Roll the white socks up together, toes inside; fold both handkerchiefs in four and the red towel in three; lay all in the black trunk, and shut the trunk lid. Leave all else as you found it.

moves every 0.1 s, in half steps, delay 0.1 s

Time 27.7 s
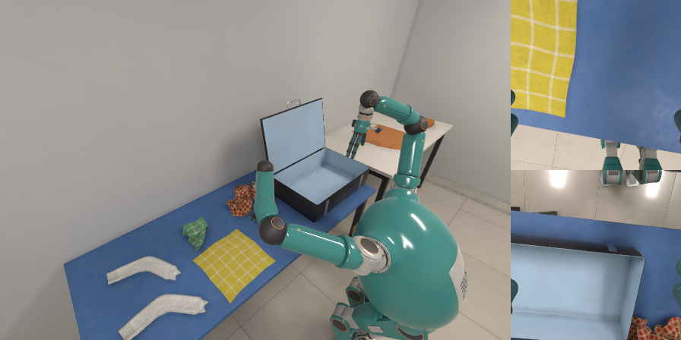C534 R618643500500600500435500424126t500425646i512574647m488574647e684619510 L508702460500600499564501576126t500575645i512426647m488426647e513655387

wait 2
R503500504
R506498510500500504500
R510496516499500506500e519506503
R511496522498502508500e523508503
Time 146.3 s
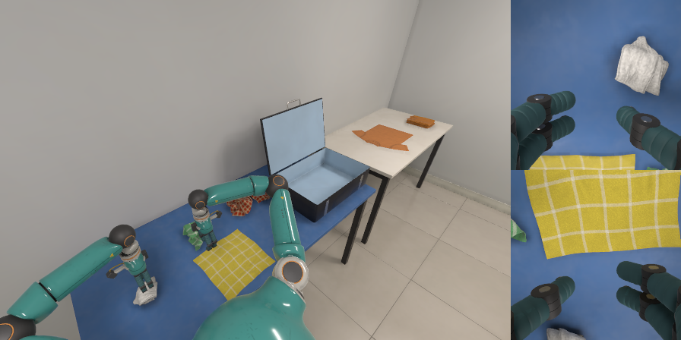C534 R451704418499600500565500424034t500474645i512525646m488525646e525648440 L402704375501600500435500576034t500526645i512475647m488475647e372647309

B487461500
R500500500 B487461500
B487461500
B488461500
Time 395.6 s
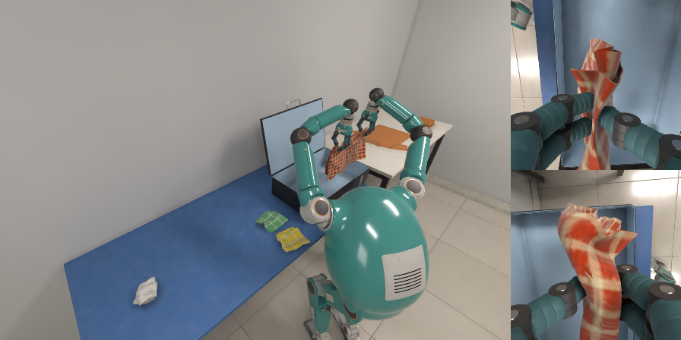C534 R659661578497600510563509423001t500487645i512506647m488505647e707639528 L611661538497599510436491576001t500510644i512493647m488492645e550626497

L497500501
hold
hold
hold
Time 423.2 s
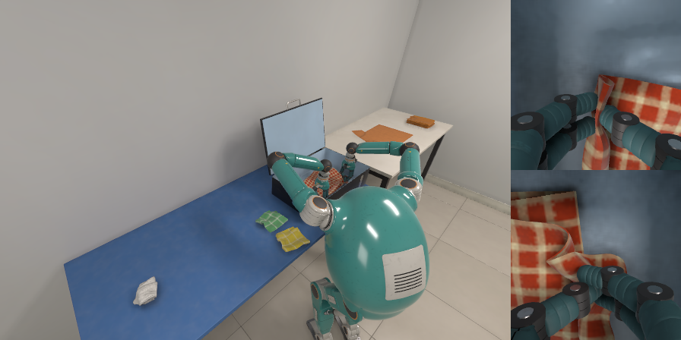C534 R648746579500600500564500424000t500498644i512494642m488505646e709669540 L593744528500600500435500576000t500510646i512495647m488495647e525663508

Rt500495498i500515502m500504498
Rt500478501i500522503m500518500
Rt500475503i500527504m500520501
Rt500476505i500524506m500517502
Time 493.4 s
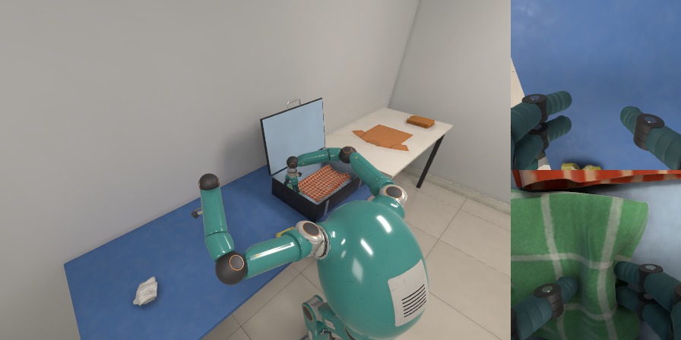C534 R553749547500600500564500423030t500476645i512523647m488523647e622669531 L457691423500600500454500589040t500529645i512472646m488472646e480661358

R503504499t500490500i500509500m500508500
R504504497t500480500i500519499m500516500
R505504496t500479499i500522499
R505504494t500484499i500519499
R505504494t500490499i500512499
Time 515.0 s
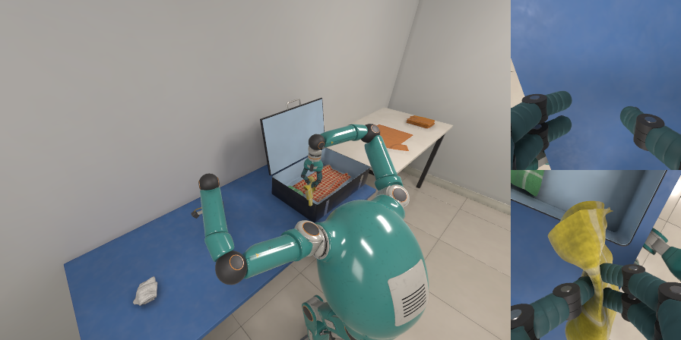C534 R569689495500600500589500454000t500492643i512509645m488509645e637633519 L457691423500600500454500589040t500529645i512472646m488472646e480661358

R554558569494546490500m500479489e554528521
R545576557492540489500
R533592544492530489500
R522598532493520492500
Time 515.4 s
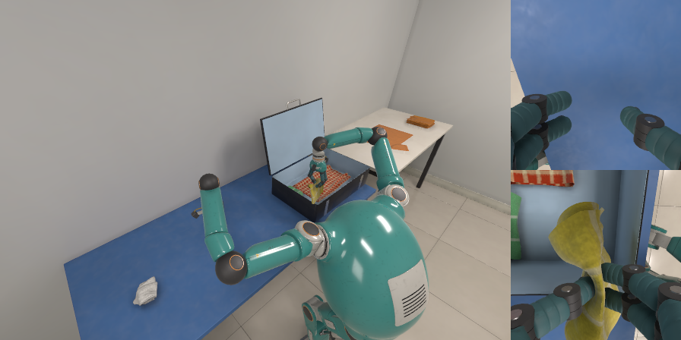C534 R581703509506600494569491428000t500493643i512510645m488509645e650639524 L457691423500600500454500589040t500529645i512472646m488472646e480661358

R509602521493510492500
R498602512494504495500
R488594514496500495500e473540517
R483580520e467534512
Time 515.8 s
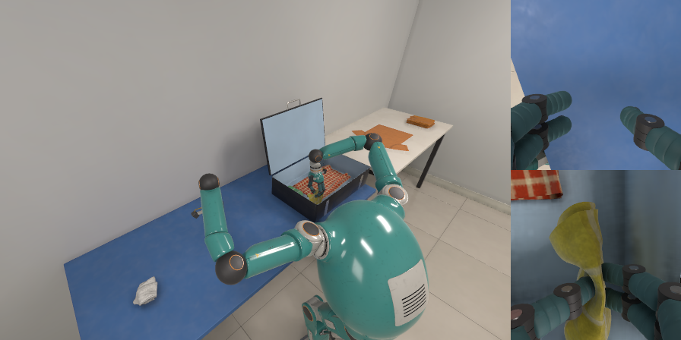C534 R582727513511599487563483424000t500493643i512510645m488509645e647652531 L457691423500600500454500589040t500529645i512472646m488472646e480661358

R476566528
R473558534503500504500
R472554533508500506500
R475550530512500511500
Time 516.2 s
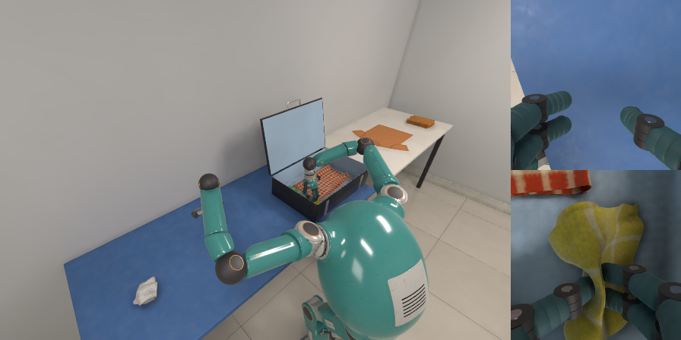C534 R576740520509599489564486424000t500493643i512510645m488509645e641659533 L457691423500600500454500589040t500529645i512472646m488472646e480661358

R476546528518500514500
R480540526518500514500
R487524516511500510500
hold
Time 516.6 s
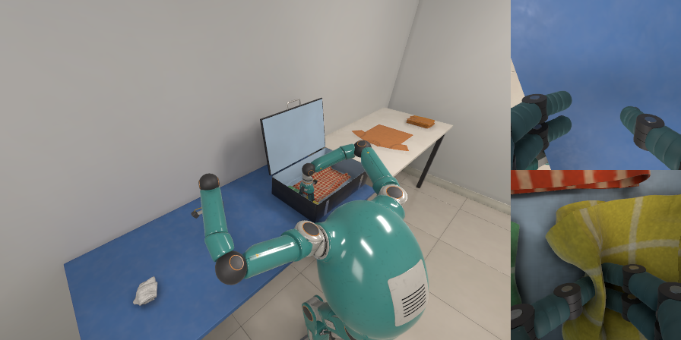C534 R572748525501600499564499423000t500493643i512510645m488509645e640662533 L457691423500600500454500589040t500529645i512472646m488472646e480661358

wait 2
Rt500522486i500481490m500482491
Rt500503496i500498497m500499498
Rt500479502i500518501m500520502
Rt500471503i500526502m500527502
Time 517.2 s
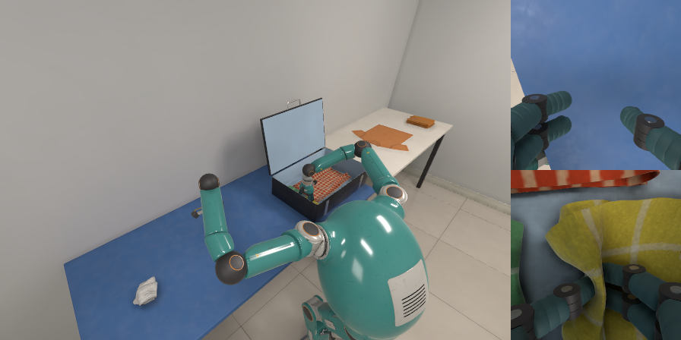C534 R572748525500600500564500423002t500491642i512511644m488510644e641662533 L457691423500600500454500589040t500529645i512472646m488472646e480661358

Rt500470503i500525502m500526502
Rt500485501m500516500
Rt500496500i500509500m500510500
Ri500506500m500506500
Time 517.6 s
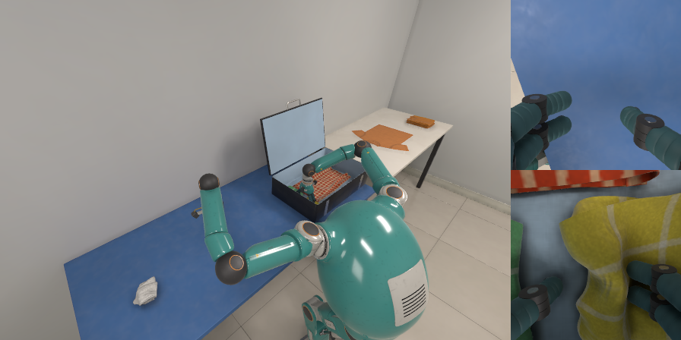C534 R572748525500600500564500423056t500462645i512535646m488535646e641662533 L457691423500600500454500589040t500529645i512472646m488472646e480661358

hold
Ri500502500
Ri500500501m500500501
Ri500499500m500499500
R500502500i500498500m500497500
Ri500498500m500497500
Ri500498500m500497500
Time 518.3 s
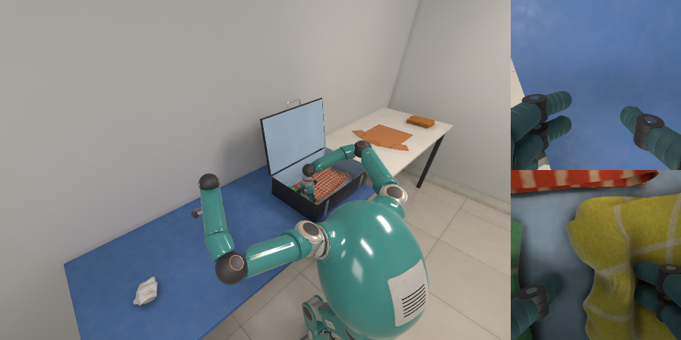C534 R572748525500600500564500423059t500463645i512538647m488539646e641662533 L457691423500600500454500589040t500529645i512472646m488472646e480661358

Ri500498500m500497500
Ri500498500m500497500
Ri500498500m500497500
Ri500498500
Rm500498500
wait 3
Rm500499501
Ri500499501
hold
R500486500
R500456500m500499500
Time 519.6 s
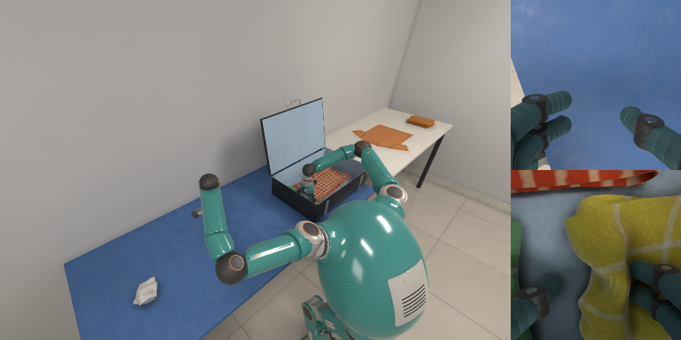C534 R572747525500600500564500423056t500463645i512535647m488535647e641662533 L457691423500600500454500589040t500529645i512472646m488472646e480661358

R498432499m500500499e510460489
R500422500i500501499m500501499
R500440500
R500472500m500501500
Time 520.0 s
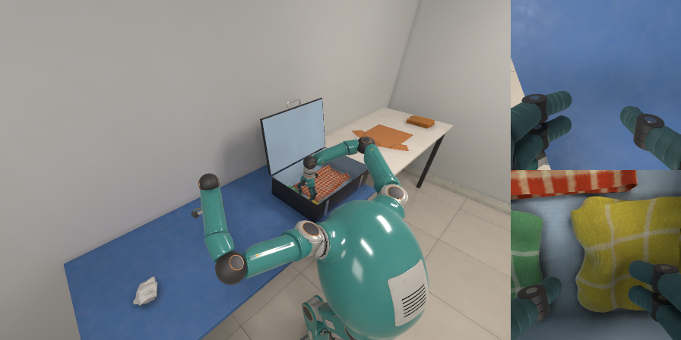C534 R572734525500600500564500423056t500463645i512535647m488535646e643655532 L457691423500600500454500589040t500529645i512472646m488472646e480661358

hold
hold
hold
R513458505t500505500i500495500m500495500
R528416508
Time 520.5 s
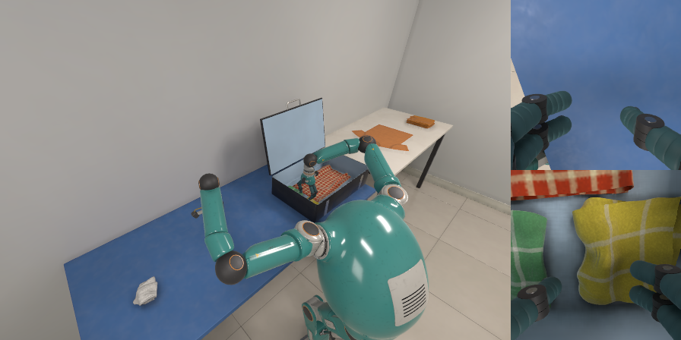C534 R572732525500600500564500423056t500463645i512536646m488536646e643654531 L457691423500600500454500589040t500529645i512472646m488472646e480661358

R542400511t500505500i500495500m500495500
R553408514t500505500i500495500m500495500
R562416519t500504499e567470481
R564428520t500515496i500489498m500489498e565476480
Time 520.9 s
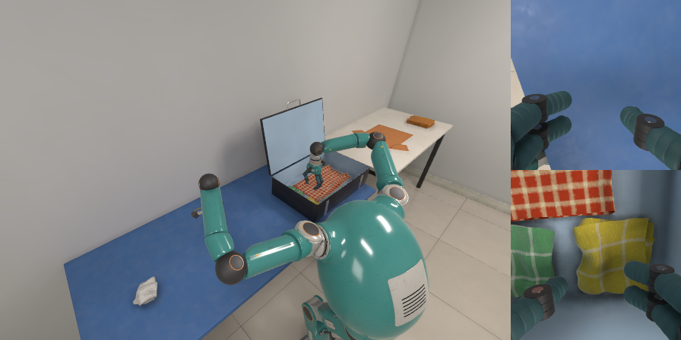C534 R582711528500600500564501423043t500469645i512530646m488530647e658645527 L457691423500600500454500589040t500529645i512472646m488472646e480661358

R544456511t500505499i500497499m500497499
R516484504t500497501i500501500m500501500
Ri500504501
Rm500503501
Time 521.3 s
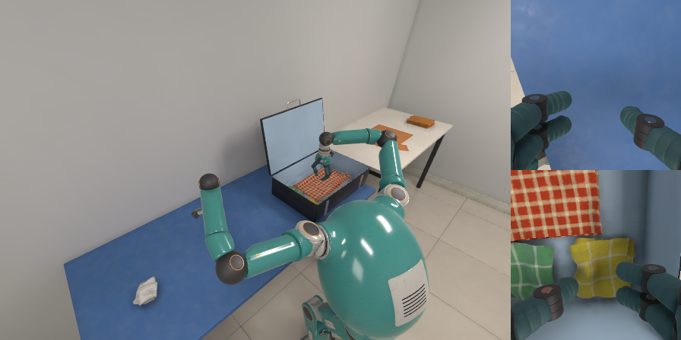C534 R590703530500600500564500423033t500475644i512525646m488525646e664644525 L458691423500600500454500589040t500529645i512472646m488472646e480661358

hold
hold
R474536489t500508500i500492500m500492500
R448570478t500511500i500489500m500488500
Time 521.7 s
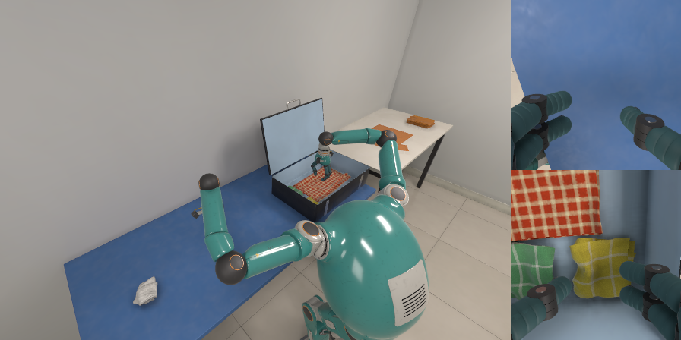C534 R589704530500600500564500423039t500471645i512527646m488527647e664644525 L458691423500600500454500589040t500529645i512472646m488472646e480661358

R443584475t500511500i500489500m500488500
R452578480t500503499i500497499m500497499e445522514
R468576483t500514495i500489496m500489496e456522511
R479572489t500502500i500499500m500498500
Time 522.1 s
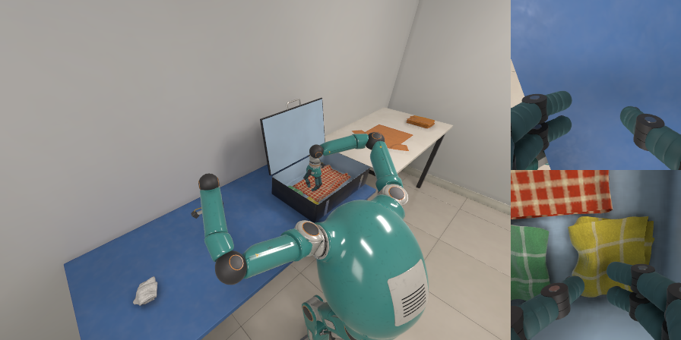C534 R578721525500600500564500423018t500482645i512517646m488516646e652648529 L457691423500600500454500589040t500529645i512472646m488472646e480661358

R489568494t500512496i500491498m500490497
R495564497t500496503i500502502m500503502
R498558499t500499501i500501501m500501501
R498548499t500493503i500504502m500505502
